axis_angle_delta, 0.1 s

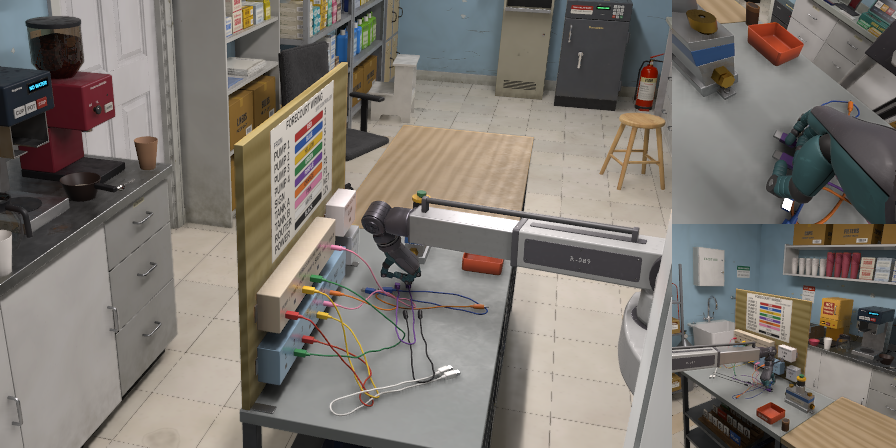R 707 -230 18, 27 -16 -95, -94 -27 -22, 10, tips 17 27 104, 18 68 105, 6 36 87, -9 32 78, -18 32 70. Base. Camera 367 1699 1028, 24 -89 -40, -96 -27 2

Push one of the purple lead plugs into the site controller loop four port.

position: 0.5 0.3 -0.3; rotation: 0.82 -0.35 0.46 4.4; gripper: 1.1; thumb: 0.0 0.0 0.0; index: 0.0 0.0 0.0; middle: 0.0 0.0 0.0; ring: 0.0 0.0 0.0; little: 0.0 0.0 0.1
base: 0.0 0.0 0.0
